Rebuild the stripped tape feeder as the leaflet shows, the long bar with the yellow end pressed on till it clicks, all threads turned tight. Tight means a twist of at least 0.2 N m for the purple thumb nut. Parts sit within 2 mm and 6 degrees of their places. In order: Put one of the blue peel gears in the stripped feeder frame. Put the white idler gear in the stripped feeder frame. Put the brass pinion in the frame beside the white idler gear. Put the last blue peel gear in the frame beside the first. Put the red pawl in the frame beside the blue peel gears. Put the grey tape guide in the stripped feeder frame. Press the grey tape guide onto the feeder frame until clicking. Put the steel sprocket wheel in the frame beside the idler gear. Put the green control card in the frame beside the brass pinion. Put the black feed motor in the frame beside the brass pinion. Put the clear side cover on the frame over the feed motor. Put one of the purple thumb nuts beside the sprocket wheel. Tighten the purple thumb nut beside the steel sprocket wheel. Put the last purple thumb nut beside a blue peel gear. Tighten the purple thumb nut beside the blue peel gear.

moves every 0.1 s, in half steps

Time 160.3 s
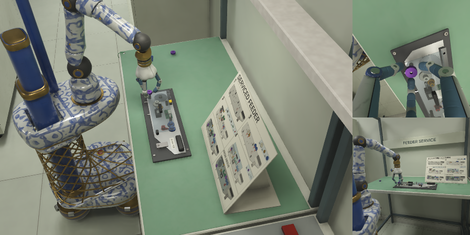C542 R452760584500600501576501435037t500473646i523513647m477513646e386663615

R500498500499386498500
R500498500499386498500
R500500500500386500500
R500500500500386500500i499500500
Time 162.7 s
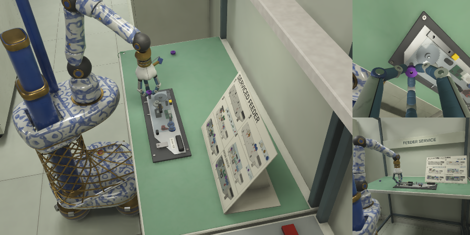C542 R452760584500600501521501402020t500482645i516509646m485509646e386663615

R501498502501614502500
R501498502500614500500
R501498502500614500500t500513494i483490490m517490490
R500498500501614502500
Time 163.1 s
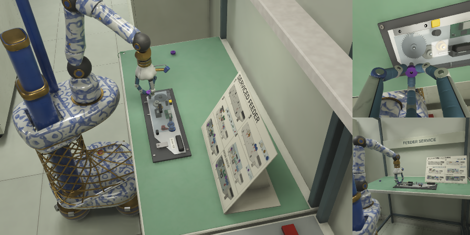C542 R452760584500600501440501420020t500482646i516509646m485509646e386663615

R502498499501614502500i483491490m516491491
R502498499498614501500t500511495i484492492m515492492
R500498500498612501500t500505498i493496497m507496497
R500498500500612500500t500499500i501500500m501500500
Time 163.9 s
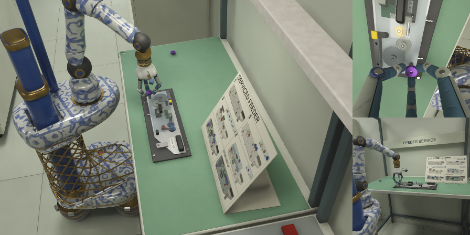C542 R452759584500600501402500519026t500478646i518509646m483511646e386662616

Rt500494500i505503500m495503500
Rt500496501i504503501m495502501
R500500500500482500500i503503501m496502501
R500500500500438500500t500499501
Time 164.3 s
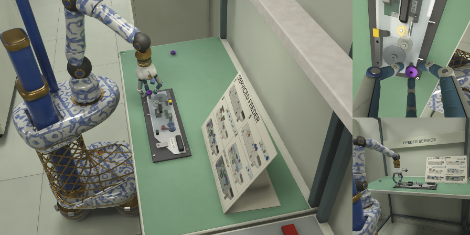C542 R452760584500600501400500507036t500474646i522513646m478513646e386663615

R500500500500402500500
R500500500500388500500
R500500500500386500500
R500500500502384499500
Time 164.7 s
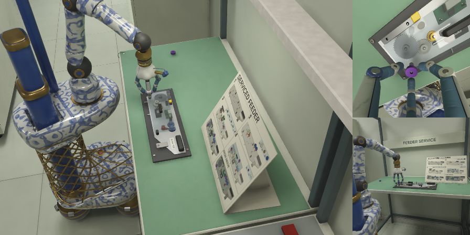C542 R452760584500600501421500439037t500473647i523513646m477514646e386663615

R500498500502386499500
R500498500499386498500
R500500500499386498500
R500500500502386499500
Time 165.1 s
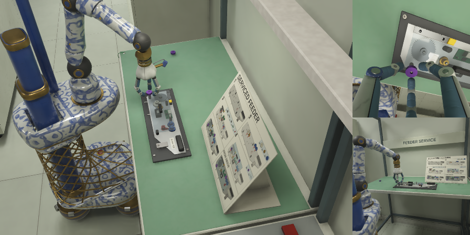C542 R452760584500600501506501400037t500473647i523513646m477514646e386663615

R500500500502386499500
R500500500499386498500
R500500500499386498500
R500500500500386500500
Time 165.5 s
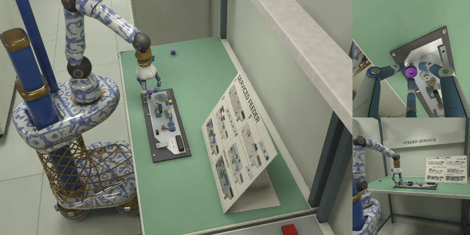C542 R452760584500600501579501439037t500473647i523513646m477514646e386662615

R500500500500386500500
R500500500500386500500
R500500500500386500500
R500500500499386498500
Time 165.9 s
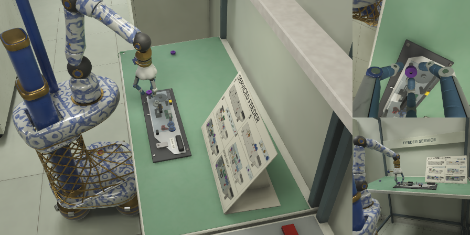C542 R452760584500600501600500510037t500473647i523513646m477514646e386663614

R500498500501386497500t500501500
R499498498500386500500t500506498i494497498m506496498
R500500500500386500500t500502500i500500501m501499500
R500500500499386498500t500505500i497498500m504498500
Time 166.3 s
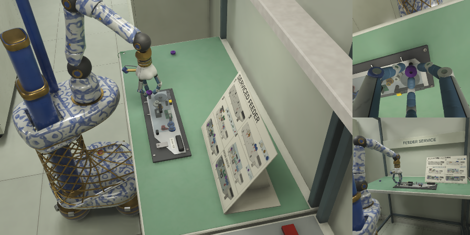C542 R452760584500600502548499587031t500477646i521512646m480512646e386663614

R500500500499404498500i498499501m502499501
R500500500500448500500t500504500i496498500m503498500
R500500500500502500500i496498500m503498500
R500500500500560500500t500507497i492495496m508495496
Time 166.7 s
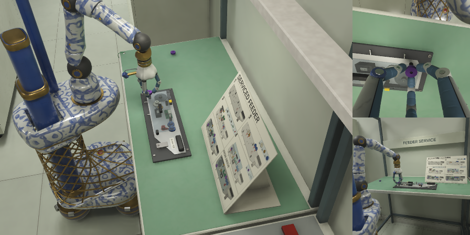C542 R452760584500600501521499598025t500479647i518511646m482510646e386662614

R500500500501598502500t500514493i484490490m517490490
R500500500501612502500t500517491i480489487m520488487
R500498500500614500500t500517491i478490487m521487486
R500496500500614500500t500518491i478490487m521486486
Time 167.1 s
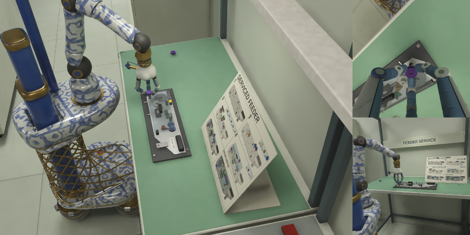C542 R452760584500600501584499554020t500482645i516507645m485510645e386663614

R500496500501616502500i477491487
R502498499501616502500
R502498499501614502500m521485486
R500498500500614500500
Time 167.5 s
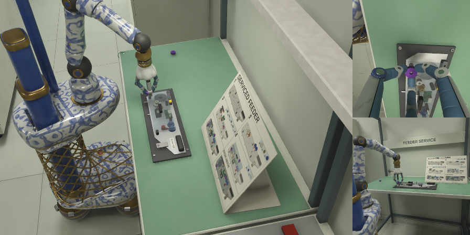C542 R452760584500600502592501461019t500483645i516508645m485510645e386663614

R500498500498614501500
R500496500501614502500
R500498500501616502500
R499498498500614500500
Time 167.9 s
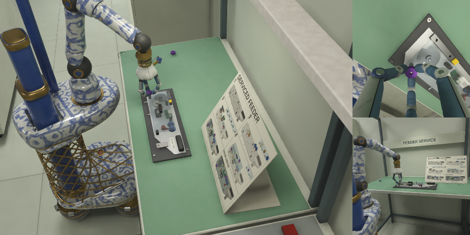C542 R453760584500600501530501405019t500483645i516508645m484510645e386663615

R499496498500614500500
R499496498500616500500i477492486m522485485
R498498501501614502500
R498498501501614502500
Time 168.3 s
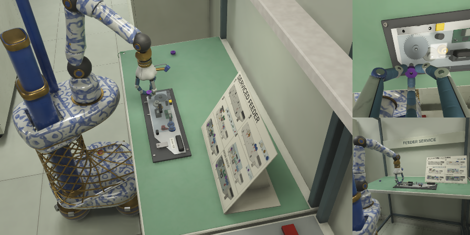C542 R453760584500600502457501410019t500483645i515508645m484509645e386663615

R498496501499614503500
R498496501498614501500
R498498501500614500500t500511495i486495493m514490492
R498498501500616500500t500502499i497499499m503498499
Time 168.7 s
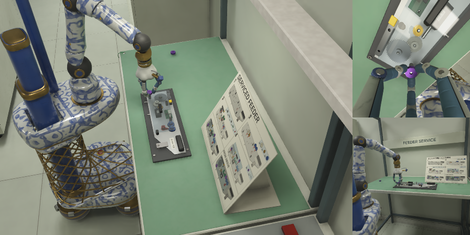C542 R452760583500600501401500484020t500482645i516509645m484509645e387663615

R498498501501596502500t500499500i501500500m499500500
R499498503501552502500t500499500i501501500m499501500
R501498502500516500500t500499500i501501500m498501500
Rt500498500i501502500m498501500
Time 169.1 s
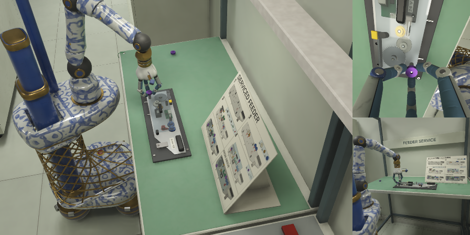C542 R453760584500600502402500518024t500480646i519509646m483511646e387663616

Rt500494500i503503500m496502500
Ri504504500m496502500
R500500500500492500500t500495501i504503501m496502501
R498500501500452500500
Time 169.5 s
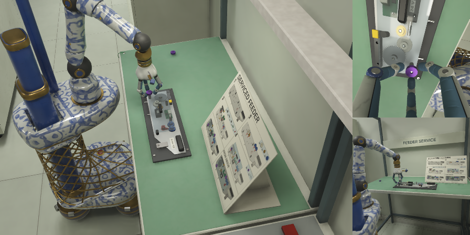C542 R452760584500600501401500512035t500474646i523513646m478513646e386663616

R498500501500410500500
R500500500499390498500m499500500
R499500498499386498500m499500500
R499498498500384500500
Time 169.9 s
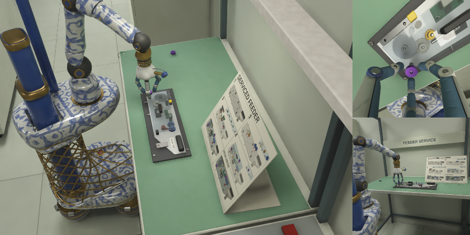C542 R452760584500600501424501435037t500473647i523513646m477513646e386663615

R500498500500386500500
R500500500502386499500
R500500500502386499500
R500500500499386498500
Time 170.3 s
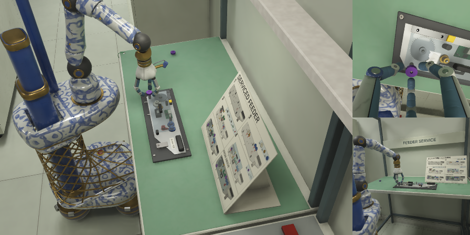C542 R452760584500600501500501400037t500473647i523513646m477513646e386663615

R500500500499386498500
R500500500500386500500
R500500500500386500500
R500500500500386500500
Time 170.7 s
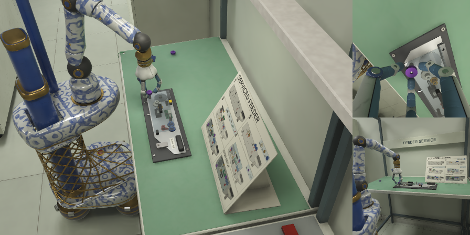C542 R452760584500600501575501434037t500473647i523513646m477513646e386663615

R500498500502386499500
R500500500502386499500
R500500500499386498500
R500500500499386498500
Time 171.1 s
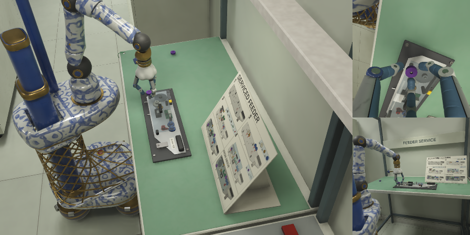C542 R452760584500600501600500504037t500473647i523513646m477513646e386662614

R500500500500386500500t500502500i498499500m502499500
R500500500500386500500t500506498i494497498m506497498
R500498500499386498500t500503500i498499500m501499500
R500498500499386498500t500505500i496498500m503498500
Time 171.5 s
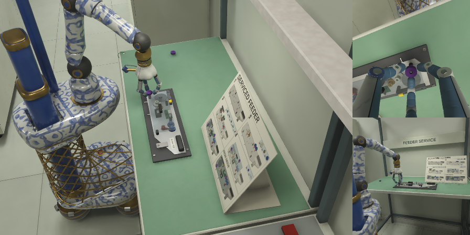C542 R452760584500600501562499578029t500477646i520511646m480511646e386662614

R500500500500394500500m502499501
R500500500500434500500t500503500i497498500
R500500500500484500500t500502499i497498499m503499499
R500500500500544500500t500510496i488493494m512493494
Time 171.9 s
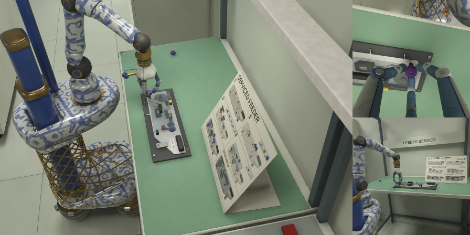C542 R452760584500600501522499597024t500480646i517510646m482511646e386662614

R500500500500592500500t500517492i480488488m520488488
R500498500500612500500t500520489i476487484m523485484
R500498500501614502500t500519490m522485486
R500498500501614502500t500518491i478488487m520486487
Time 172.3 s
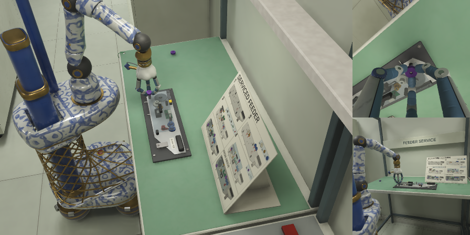C542 R452760584500600501586500550019t500483645i515509645m485510645e386663614

R500498500500614500500i479488487
R500498500500614500500t500517491m519486487
R500498500501616502500
R500498500501614502500i480489488m518486489
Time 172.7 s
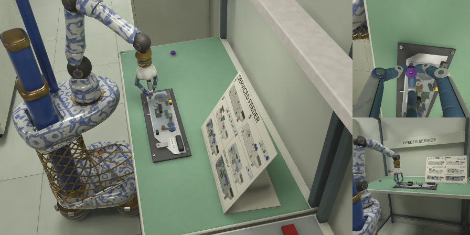C542 R452760584500600501594501467019t500483645i515509645m485511645e386663615

R499498498500614500500t500516492m517486489
R497498499500614500500
R498498501501616502500i481489488
R498498501501614502500
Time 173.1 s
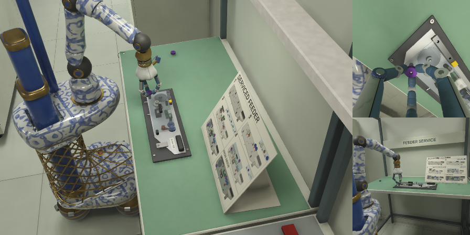C542 R452760584500600502536501407020t500483645i515509645m485511645e386663615

R498498501501614502500t500515492m516486489
R498498501501614502500
R498498501499614503500
R498498501498614501500
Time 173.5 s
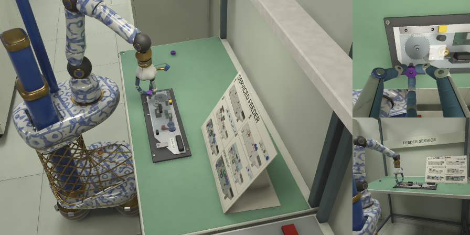C542 R452760583500600501453501412020t500482646i515509645m485510645e387663615

R498498501500614500500
R498498501500614500500
R498498501501614502500t500513494i485492492m513489492
R499498503501614502500t500505498i495497498m505496498
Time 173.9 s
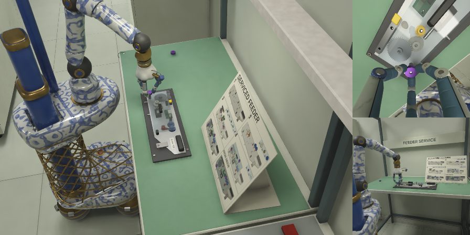C542 R452760583500600502403500478020t500482646i515509645m485510645e386663615

R499498503501608502500t500499500i501500500m500501500
R499498503500566500500t500499500i501501500m499501500
R500498500500524500500t500498500i501501500m498501500
Ri501502500m497500500
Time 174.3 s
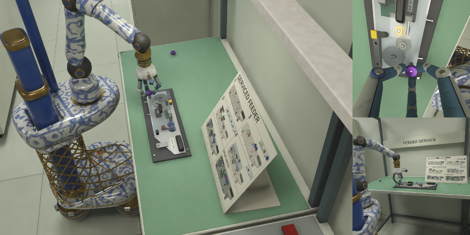C542 R452760584500600502402500519025t500479646i518510646m483512646e386663616

R500500500t500495500i504503500m495502500
Rt500495500m495502500
R500500500498498501500i504503501m496501501
R500500500500466500500t500497500m497501501
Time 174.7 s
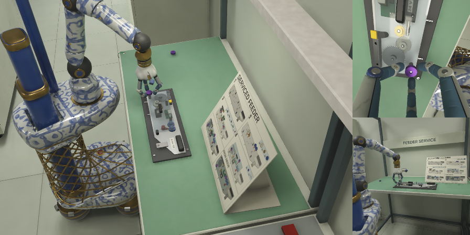C542 R452760584500600501402500518034t500475646i521512646m479513646e386663616

R500500500500420500500m498500501
R500500500499392498500
R500498500499386498500i501500500
R500498500502386499500
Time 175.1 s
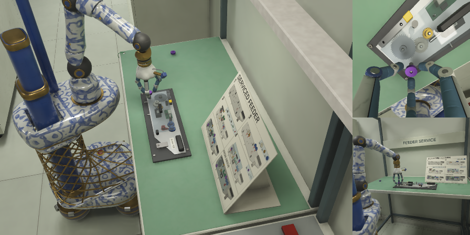C542 R452760584500600501420501440037t500473646i523513647m477513647e386663615

R500500500502386499500
R500500500500386500500
R500500500499384498500
R500500500499386498500
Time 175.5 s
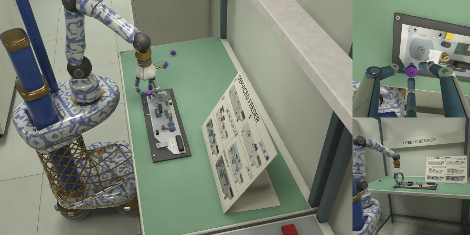C542 R452760584500600501493501400037t500473646i523513647m477513647e386663615

R500500500500386500500
R500500500500386500500
R500500500502386499500
R500498500502386499500
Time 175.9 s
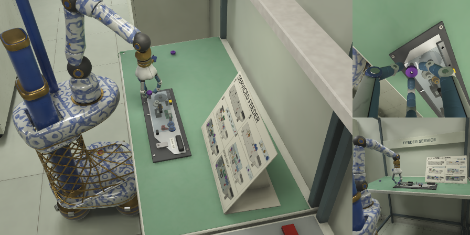C542 R452760584500600502571501429037t500473646i523513647m477513647e386663615

R500500500499386498500
R500500500499386498500
R500500500500386500500
R502500499500386500500
